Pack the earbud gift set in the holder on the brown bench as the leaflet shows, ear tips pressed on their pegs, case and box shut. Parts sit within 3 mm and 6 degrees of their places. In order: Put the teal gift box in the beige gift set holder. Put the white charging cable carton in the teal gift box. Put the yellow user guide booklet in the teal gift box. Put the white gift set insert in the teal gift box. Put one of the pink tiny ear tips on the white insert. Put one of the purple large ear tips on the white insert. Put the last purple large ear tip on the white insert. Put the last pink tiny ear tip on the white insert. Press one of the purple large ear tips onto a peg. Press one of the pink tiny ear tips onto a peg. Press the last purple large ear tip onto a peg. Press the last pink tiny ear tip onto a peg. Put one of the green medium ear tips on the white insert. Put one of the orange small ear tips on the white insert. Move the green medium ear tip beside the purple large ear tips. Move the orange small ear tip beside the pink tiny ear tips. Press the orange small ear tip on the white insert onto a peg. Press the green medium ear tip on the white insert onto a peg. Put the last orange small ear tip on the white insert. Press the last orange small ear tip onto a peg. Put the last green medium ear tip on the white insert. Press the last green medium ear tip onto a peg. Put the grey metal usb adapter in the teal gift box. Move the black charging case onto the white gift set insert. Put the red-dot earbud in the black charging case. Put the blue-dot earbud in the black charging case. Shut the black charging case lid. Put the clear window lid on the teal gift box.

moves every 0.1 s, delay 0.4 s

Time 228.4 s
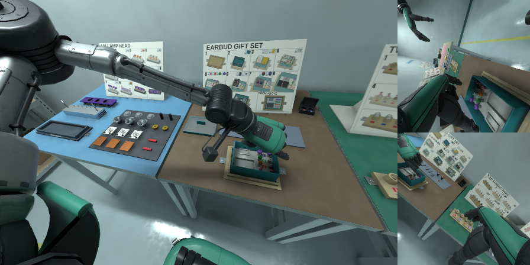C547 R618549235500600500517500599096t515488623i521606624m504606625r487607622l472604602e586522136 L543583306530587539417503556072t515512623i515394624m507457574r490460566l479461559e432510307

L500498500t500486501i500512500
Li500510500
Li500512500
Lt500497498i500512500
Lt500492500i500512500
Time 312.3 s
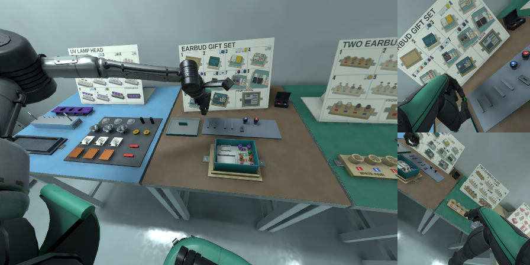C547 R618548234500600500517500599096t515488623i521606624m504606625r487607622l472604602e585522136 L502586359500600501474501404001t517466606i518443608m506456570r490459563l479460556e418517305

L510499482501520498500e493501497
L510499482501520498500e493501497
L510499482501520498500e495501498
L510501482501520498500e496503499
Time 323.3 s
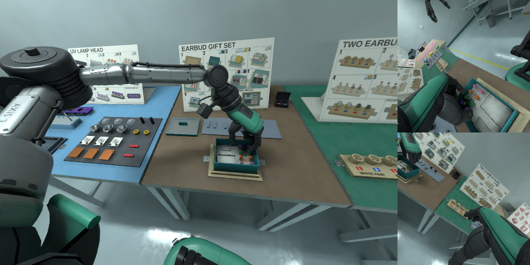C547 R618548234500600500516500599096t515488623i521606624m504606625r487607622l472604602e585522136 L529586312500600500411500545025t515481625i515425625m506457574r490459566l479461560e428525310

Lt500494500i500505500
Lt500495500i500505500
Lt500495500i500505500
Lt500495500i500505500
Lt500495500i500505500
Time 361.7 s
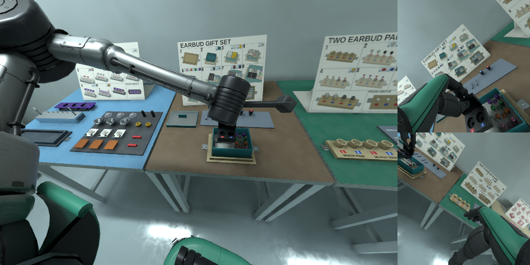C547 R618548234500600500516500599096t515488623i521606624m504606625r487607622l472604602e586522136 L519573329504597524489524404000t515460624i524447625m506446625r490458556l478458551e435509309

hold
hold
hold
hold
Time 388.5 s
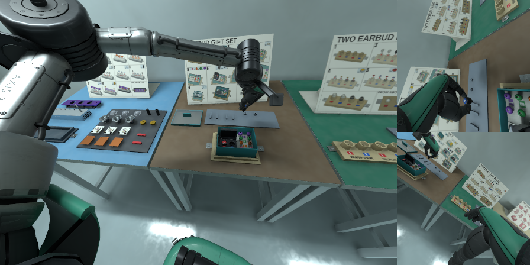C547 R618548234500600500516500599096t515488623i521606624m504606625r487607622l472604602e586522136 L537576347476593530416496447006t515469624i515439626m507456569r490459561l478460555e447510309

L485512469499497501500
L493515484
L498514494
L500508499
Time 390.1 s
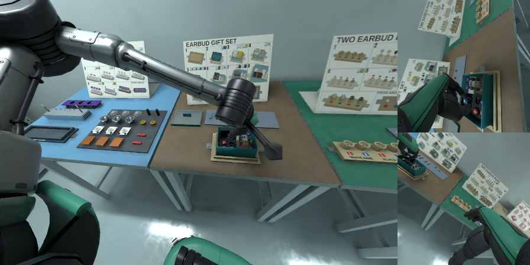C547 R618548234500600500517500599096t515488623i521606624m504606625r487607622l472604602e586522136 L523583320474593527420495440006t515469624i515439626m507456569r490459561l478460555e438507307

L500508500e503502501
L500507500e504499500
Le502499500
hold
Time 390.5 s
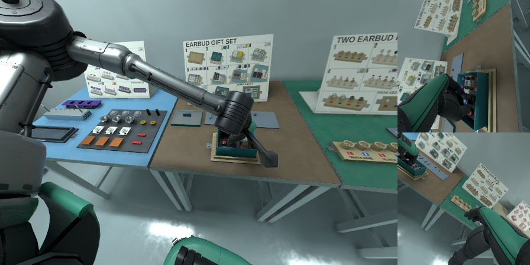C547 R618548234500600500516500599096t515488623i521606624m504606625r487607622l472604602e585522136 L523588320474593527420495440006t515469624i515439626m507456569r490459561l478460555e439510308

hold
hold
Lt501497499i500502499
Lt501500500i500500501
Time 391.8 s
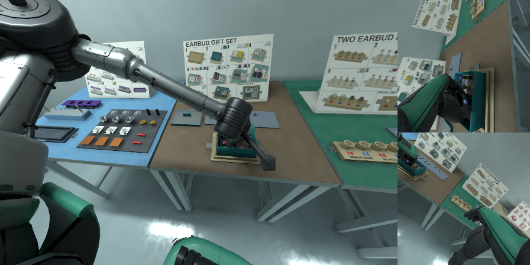C547 R618548234500600500516500599096t515488623i521606624m504606625r487607622l472604602e586522136 L523591320474593527420495440011t515473625i516437625m507456569r490459561l478460555e440509308

hold
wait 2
L500496500
L501490499
L502481499m500500501r500500501l500500501
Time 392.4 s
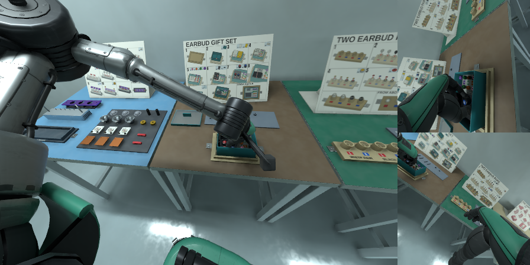C547 R618548234500600500516500599096t515488623i521606624m504606625r487607622l472604602e586522136 L524590320474593527420495440012t515472625i515434626m507456569r490459561l478460555e440509308

L501476498i500501500m500500502r500500502l500500502
L501477499i500502500m500501503l501501503
L501483499m500501503r500500502
L501491500m499500502r500500502
L500496500m499500502l500500501
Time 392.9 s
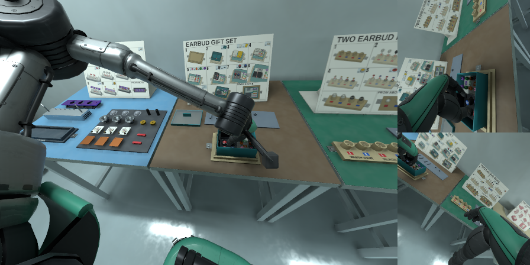C547 R618548234500600500516500599096t515488623i521606624m504606625r487607622l472604602e585522136 L524587320474593527420495440013t515472625i515433626m507456569r490459561l478460556e439508308

Lr500501501l500500501
Lm500499502r500501501
Lm500499501
hold
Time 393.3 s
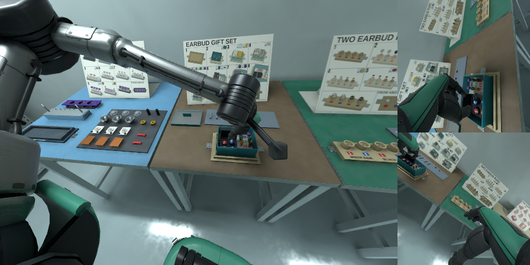C547 R618548234500600500516500599096t515488623i521606624m504606625r487607622l472604602e586522136 L524580319474593527420495440012t515472625i515434626m507457572r490459564l479461558e438505307

hold
L499502500500499498500
L498504501499497495500
L496507503498495492500e487506501
L495508504498494490500e487507500
L495508503499495491500
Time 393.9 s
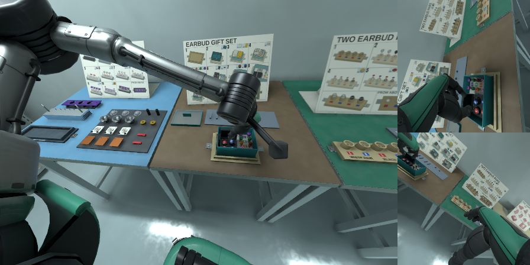C547 R618548234500600500516500599096t515488623i521606624m504606625r487607622l472604602e585522136 L524579319474593527420495440012t515472625i515434626m506456574r490460565l479461559e438505306

L497507502499497494500
L499502501
L499500500500499499500
hold
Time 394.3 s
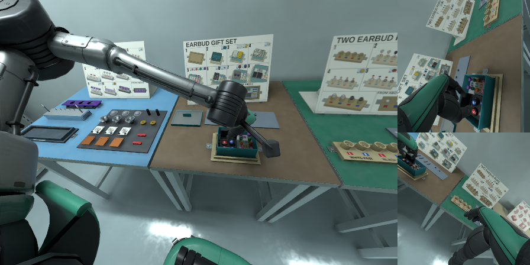C547 R618548234500600500516500599096t515488623i521606624m504606625r487607622l472604602e586522136 L523583320484596523425503434012t515472625i515434626m506456574r490460566l479461559e433508307

L500501500
L500505500
L500509500
L500511500
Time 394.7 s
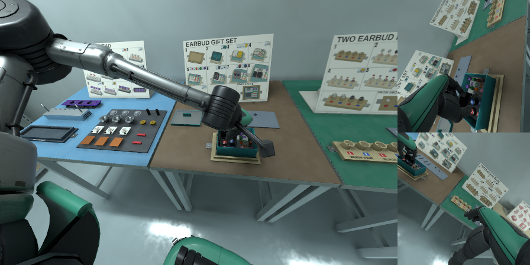C547 R618548234500600500516500599096t515488623i521606624m504606625r487607622l472604602e585522136 L522584321486596523426505433012t515472625i515434626m506456574r490460566l479461559e431509307

L500511500
L500511500
L500510499
L500507499
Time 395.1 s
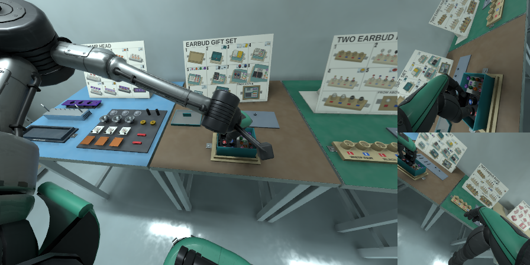C547 R618548234500600500516500599096t515488623i521606624m504606625r487607622l472604602e585522136 L523587321486596523426505433012t515472625i515434626m506456574r490460566l479461559e432511308

L500502500
hold
hold
Lt501495500i501507500
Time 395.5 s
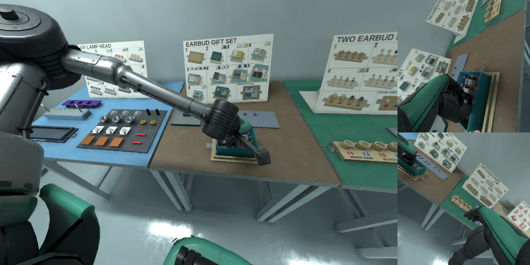C547 R618548234500600500516500599096t515488623i521606624m504606625r487607622l472604602e585522136 L523590320486596523426505433012t515472624i515435626m506456574r490460566l479461559e433513309

hold
Lt501494500i501507500
Lt501498499i501504499
Lt501495498i501507497m500500498r500500499l500500499
Lm500500497r500500497l500500498
Li500505498m500500497l500500497
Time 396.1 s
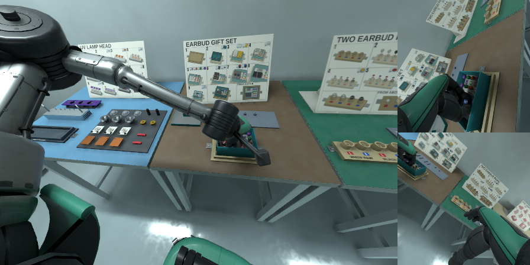C547 R618548234500600500516500599096t515488623i521606624m504606625r487607622l472604602e586522136 L523590321486596523426505433008t515470625i515439626m506456574r490460566l479461559e433513309

Lm500500497r500500497
hold
Lm500500498r499499498l500499498
hold
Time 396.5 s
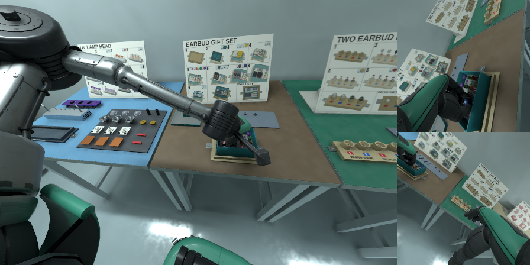C547 R618548234500600500516500599096t515488623i521606624m504606625r487607622l472604602e585522136 L523590321486596523426505433007t515470624i516440625m506456572r491460564l479461558e433513309

hold
L499499500
L500499500500500501500
L501499500502500503500
L502499499504500506500
L503500498505500510500
L504500498506500513500e530488500
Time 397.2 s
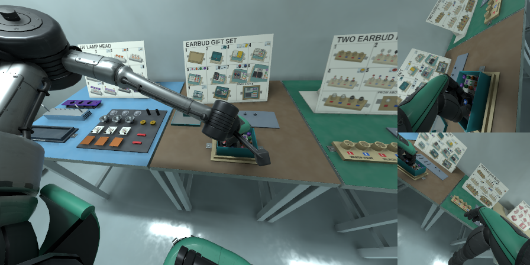C547 R618548234500600500516500599096t515488623i521606624m504606625r487607622l472604602e585522136 L523590321486596523426505433007t515470624i516440625m506456569r490459560l478460555e433513309

L504500498507500513500e534488498
L503500498506500511500
L502501498505500509500
L501501500
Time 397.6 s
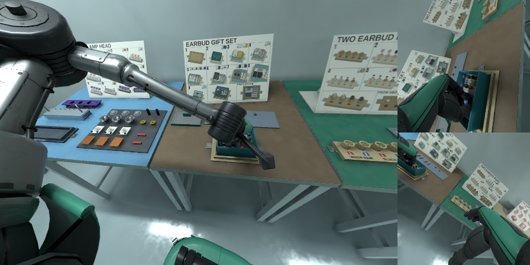C547 R618548234500600500516500599096t515488623i521606624m504606625r487607622l472604602e586522136 L523590320479594527426502433007t515470624i516440625m506456569r490459560l478460555e438511309

L500502500501500502500
L499502500
hold
hold
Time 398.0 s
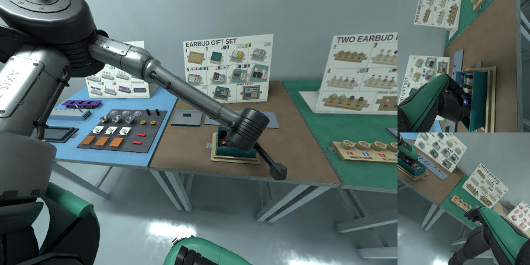C547 R618548234500600500516500599096t515488623i521606624m504606625r487607622l472604602e585522136 L524590320464587535426496433007t515470624i516440625m506456569r490459560l478460555e449508308

L500501500t500497500i500502500
Lt500501500i500501500
Li500499500
Lt500501500i500498500
Lt500502500i499497500
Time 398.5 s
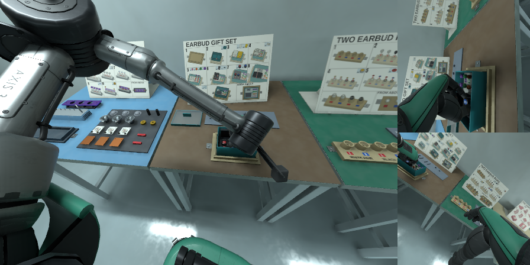C547 R618548234500600500516500599096t515488623i521606624m504606625r487607622l472604602e586522136 L524591320463586535426495433007t515470624i516440625m506456569r490459560l478460555e451508308

hold
Li499496500
hold
Li500496500
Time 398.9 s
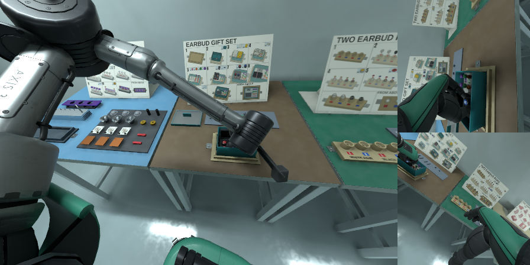C547 R618548234500600500516500599096t515488623i521606624m504606625r487607622l472604602e586522136 L524591320463586535426495433009t515472625i516440625m506456569r490459560l478460555e451508308

hold
Lt501502500
Li499497501
hold
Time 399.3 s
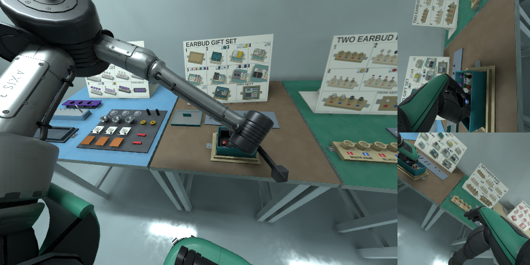C547 R618548234500600500516500599096t515488623i521606624m504606625r487607622l472604602e586522136 L524591320463586535426495433011t515473624i515438625m506456569r490459560l478460555e451508308

Lt501502500
hold
L500498500
L501494499t501502500
L501488499499501499500i500500501
L501484499497503497500t500499500i500500499m500500501r500500501l500500501
L500482499494504495500t499497500i500500499m500500502r500500502l500500502
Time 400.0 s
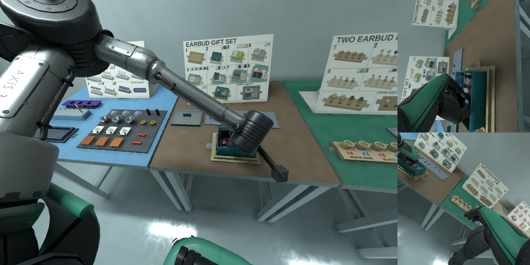C547 R618548234500600500516500599096t515488623i521606624m504606625r487607622l472604602e586522136 L524591320462586535426495433013t515473624i515435625m506456569r490459560l478460555e451508308

L500482499493505494500r500500503
L501483500493504494500m500500502l500500502
L500487500495503496500m500500502r500500502
L500492500497502498500m500500502r500500502l501500501
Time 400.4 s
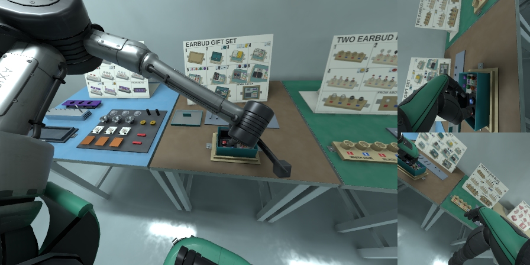C547 R618548234500600500516500599096t515488623i521606624m504606625r487607622l472604602e585522136 L524585319467588533424495436013t515474624i515435625m506456570r490459561l478460556e445506308

Lm500500502l501500501
L500499500m500500502
Lr500501501l500501501
hold
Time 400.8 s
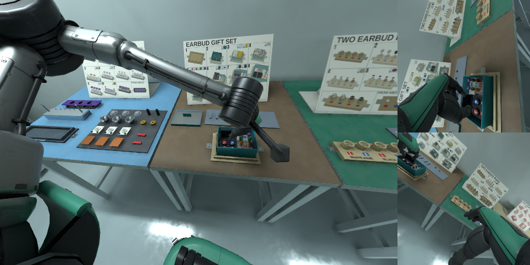C547 R618548234500600500516500599096t515488623i521606624m504606625r487607622l472604602e586522136 L525580319474592528420495440012t515472624i515434625m506456572r490459564l478460558e438506307

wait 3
L499500502498502498500t500496500i500504500e495498498
L498499505497504497500
L497498509495507495500t500496500i500504500
L496499513493509494500t500497500i500504500
L495499516491511493500t500497500i500504500
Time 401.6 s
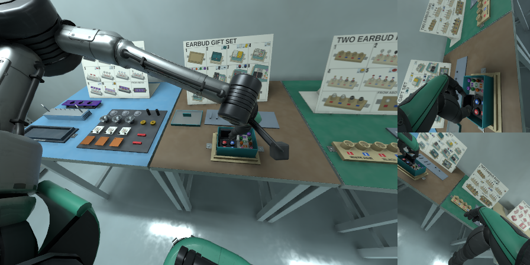C547 R618548234500600500516500599096t515488623i521606624m504606625r487607622l472604602e585522136 L525580319474593527420495440012t515472624i515434625m506456574r490460566l478461559e437506307

L494499518490513493500t500497500i500504500
L494499519489514493500t500497500i501504500
L494498519489513493500t500497500i501504500
L495499517490512493500t500496500i501504500
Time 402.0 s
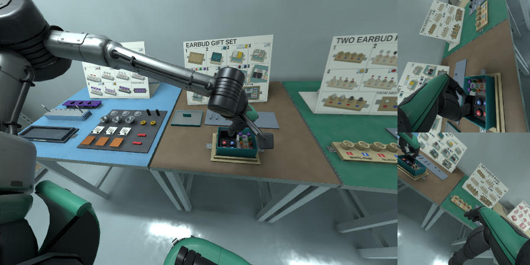C547 R618548234500600500516500599096t515488623i521606624m504606625r487607622l472604602e586522136 L524580322481596523415496448005t515467624i515439625m506456574r490460566l478461559e431508306

L496499515491511494500i500504500
L497499512493508496500t500496500i500504500
L498499508496505498500t500496500
L499499503498503499500t500496500
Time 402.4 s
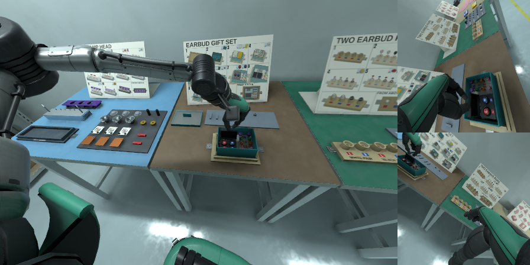C547 R618548234500600500516500599096t515488623i521606624m504606625r487607622l472604602e586522136 L522580329493599511406497465000t515464624i516444625m506456574r490460566l478461559e420515305

Lt500496499i501506499m500500499l501500500
Lt500496498i501507498m500500497r500499498l501500498
Lt500496498r500500497
Lm500500497r500500497l500500497
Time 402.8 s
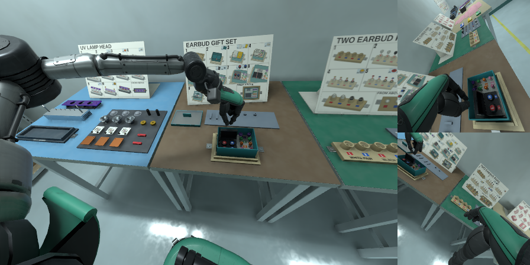C547 R618548234500600500516500599096t515488623i521606624m504606625r487607622l472604602e586522136 L521580334500600501403500477000t515460624i516447626m506456574r490460566l478461559e418520305

Lm500500497r500500497l500499498
L500500500t501494499r500499498l500499498
Lt501495499
Li501504499m500500499r500499499
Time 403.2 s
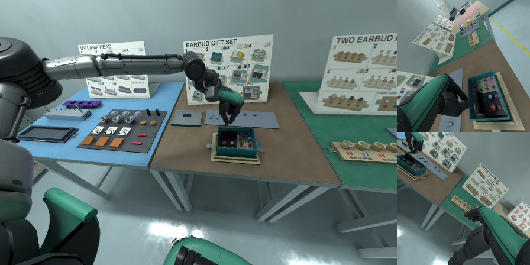C547 R618548234500600500517500599096t515488623i521606624m504606625r487607622l472604602e586522136 L521579334501600500402501478000t515460624i517449625m506456572r490460564l479461558e418520305

hold
L500501500t500495498
L500508499
L499514497
L499516495
L498513492t500496499i500503499e500501500
L498506489e497497498
